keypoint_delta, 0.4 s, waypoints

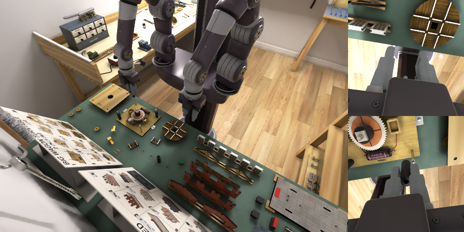R -214 616 676, 1 100 -2, -82 1 57, 15. L 73 565 472, 0 100 1, -82 0 57, 34. Base. Camera 1508, 1 77 64, 100 -1 0

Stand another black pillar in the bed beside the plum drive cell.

R495509515492500507504499498 L500500500 B500500500
